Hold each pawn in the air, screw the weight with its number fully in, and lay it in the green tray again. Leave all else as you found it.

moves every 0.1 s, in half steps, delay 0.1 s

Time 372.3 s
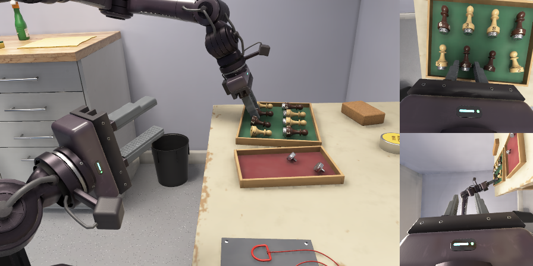C525 R482540356561484578509599513037e361538295 L534582453541591497480505402034e440507491

L488474501
L476452497500502498500e481504506
L468454478500510500500e485506504
L469466458500518502500
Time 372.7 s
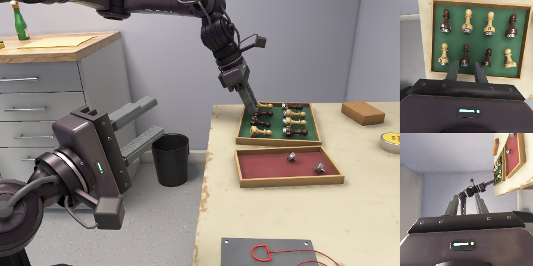C525 R482540356561484578509599513037e361538295 L531576452542591496479506402034e437507492

L474478447502522502500
L478486447502520500500
L486492468500512500500
L493496491
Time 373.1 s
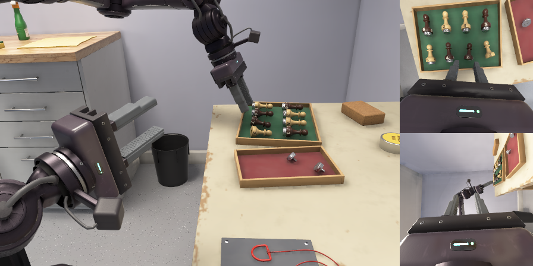C525 R482540356561484578509599513037e361538295 L526572441540591491464506407034e438506492

hold
hold
L506516497e513504493
L515534496e519502492
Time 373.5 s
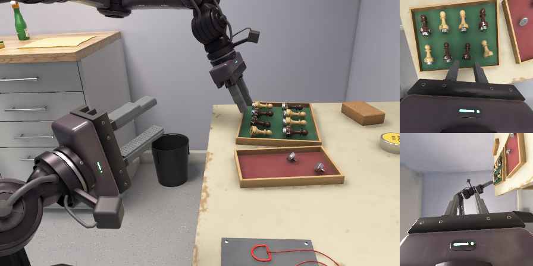C525 R482540356561484578509599513037e361538295 L526572441540591490464506407034e438506492

L517540496e523498491
L515538496e523498491
L508524497
L502510498500500500465
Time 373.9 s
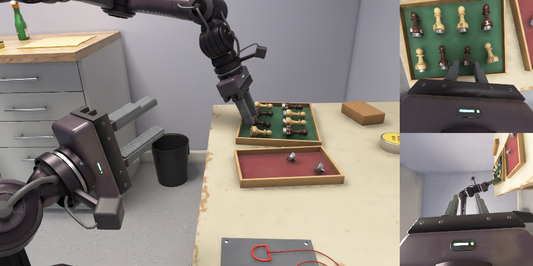C525 R482540356561484578509599513037e361538295 L530581440540591490464506407034e442506491

hold
L498498500
hold
hold
